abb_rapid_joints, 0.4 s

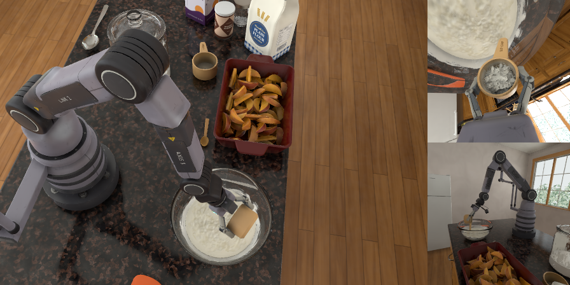R joints 15 44 122 -17 -18 33, 457 -104 142, 52 -5 -86, 45 86 23, 67. Camera 425 -421 973, -6 53 -85, 99 16 3
MoveAbsJ [15.0,44.0,122.5,-16.7,-18.1,33.4], vmax, fine, tool0;
g_MoveTo 67.1;

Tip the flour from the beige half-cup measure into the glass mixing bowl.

MoveAbsJ [20.8,53.4,131.3,-22.6,-61.3,25.0], vmax, fine, tool0;
g_MoveTo 57.4;
